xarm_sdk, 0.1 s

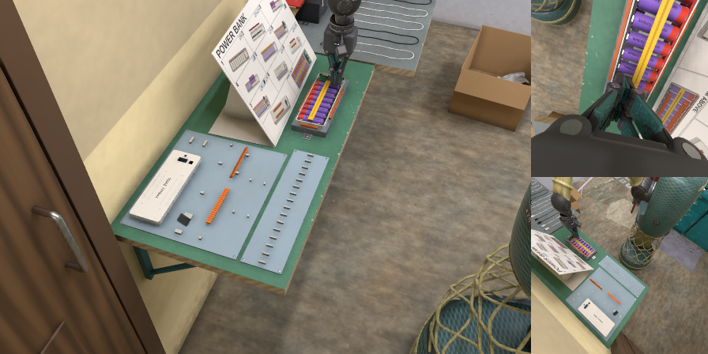R 581 -508 66, 0 0 -100, 96 -27 0, 0. Camera 650 665 926, 8 -67 -74, -100 -9 -3
arm.set_servo_cartesian([580.9, -507.8, 65.5, -179.9, 0.0, 74.1])
arm.set_gripper_position(0)

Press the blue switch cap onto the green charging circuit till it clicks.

arm.set_servo_cartesian([580.1, -508.0, 63.1, -180.0, 0.1, 74.1])
arm.set_gripper_position(1)
